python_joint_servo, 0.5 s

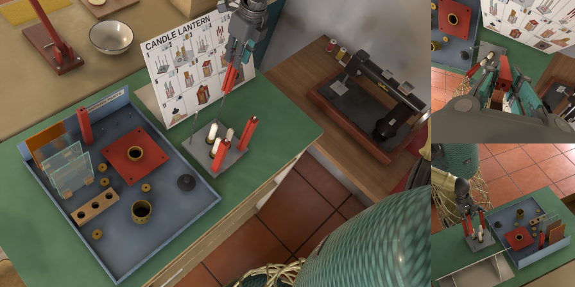R joints 154 41 27 116 -53 -65 50, 634 -278 347, 0 0 -100, -15 -99 0, 22. Torso joints 724. Base. Camera 356 394 1056, 19 -50 -85, -79 -59 17
arm.servo_j([2.682, 0.710, 0.468, 2.032, -0.924, -1.135, 0.868])
arm.gripper.move(0.022)
torso.move(0.724)
base.move(0.000, 0.000, 0.000)

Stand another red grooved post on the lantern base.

arm.servo_j([2.673, 0.707, 0.461, 2.038, -0.932, -1.118, 0.873])
arm.gripper.move(0.013)
